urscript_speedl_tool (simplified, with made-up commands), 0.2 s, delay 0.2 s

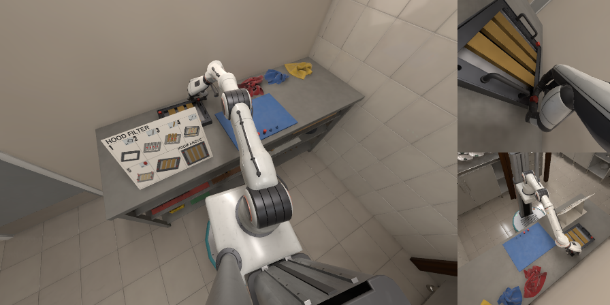R -215 758 867, -7 94 34, -99 -2 -15, 3, tips 25 49 153, 26 83 156, 9 64 89, -15 61 79, -31 60 72. Base. Camera 1640, 0 87 50, 100 0 0

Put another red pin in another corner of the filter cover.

speedl(in_tool([-0.002, 0.000, -0.004, 0.00, 0.00, 0.00]), a=5)
rq_move(247)
set_thumb([-0.009, -0.044, 0.013])
set_index([-0.001, 0.041, 0.017])
set_middle([0.000, 0.000, 0.000])
set_ring([0.000, 0.000, 0.000])
set_little([0.000, 0.000, 0.000])
set_base([0.000, 0.000, 0.00])
